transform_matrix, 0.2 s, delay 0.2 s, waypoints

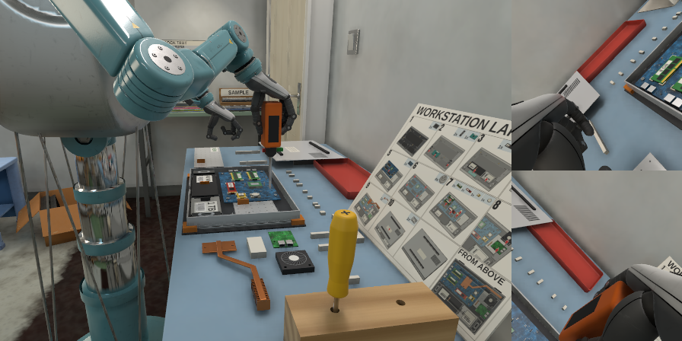R 438 -96 194, 1 2 -100, 100 10 1, 36, tips 15 20 124, 21 71 125, 4 71 125. L 346 246 89, 0 -1 -100, -100 8 0, 28, tips 16 -17 107, 16 -77 107, 6 -44 74. Base. Camera 267 -908 348, 15 94 -30, 99 -16 0
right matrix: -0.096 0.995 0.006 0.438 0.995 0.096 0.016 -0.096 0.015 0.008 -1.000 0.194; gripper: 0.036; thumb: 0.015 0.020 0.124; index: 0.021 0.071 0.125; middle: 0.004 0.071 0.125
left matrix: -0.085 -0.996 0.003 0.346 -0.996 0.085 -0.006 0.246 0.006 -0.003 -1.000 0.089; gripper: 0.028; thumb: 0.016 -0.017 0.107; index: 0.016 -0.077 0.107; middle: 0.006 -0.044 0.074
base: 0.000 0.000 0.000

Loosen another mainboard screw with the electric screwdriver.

right matrix: -0.082 0.997 0.002 0.353 0.997 0.082 0.012 -0.096 0.012 0.003 -1.000 0.198; gripper: 0.022; thumb: 0.017 0.049 0.115; index: 0.020 0.051 0.120; middle: 0.004 0.061 0.122
left matrix: -0.089 -0.996 0.000 0.347 -0.996 0.089 -0.011 0.245 0.011 -0.001 -1.000 0.090; index: 0.016 -0.076 0.108
base: 0.000 0.001 0.000
